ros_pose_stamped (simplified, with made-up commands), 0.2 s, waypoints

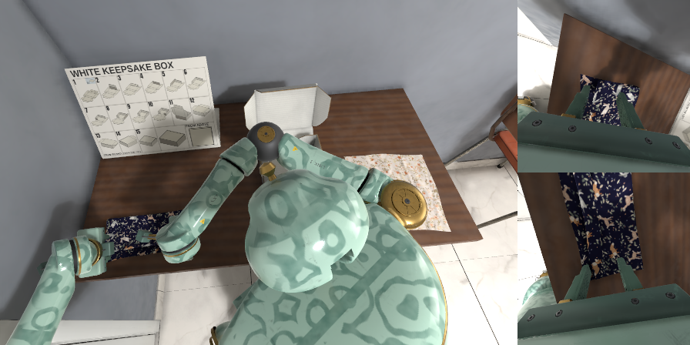R 463 155 34, 40 1 -91, 81 -47 35, 48. L 574 344 33, 40 0 -91, 80 -48 35, 48. Base. Camera 150 106 764, 40 -30 -87, -63 -78 -2
right_pose: {position: {x: 0.4626, y: 0.1549, z: 0.0338}, orientation: {x: 0.840, y: 0.502, z: 0.179, w: 0.103}}
right_gripper: {position: 0.0475}
left_pose: {position: {x: 0.5745, y: 0.3439, z: 0.0334}, orientation: {x: 0.840, y: 0.501, z: 0.178, w: 0.104}}
left_gripper: {position: 0.0477}
base: {forward: 0.0000, left: 0.0000, turn_left: 0.000}

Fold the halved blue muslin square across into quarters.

right_pose: {position: {x: 0.4628, y: 0.1580, z: 0.0373}, orientation: {x: 0.849, y: 0.501, z: 0.151, w: 0.076}}
right_gripper: {position: 0.0511}
left_pose: {position: {x: 0.5722, y: 0.3423, z: 0.0364}, orientation: {x: 0.850, y: 0.499, z: 0.152, w: 0.074}}
left_gripper: {position: 0.0514}
base: {forward: -0.0001, left: -0.0002, turn_left: 0.000}
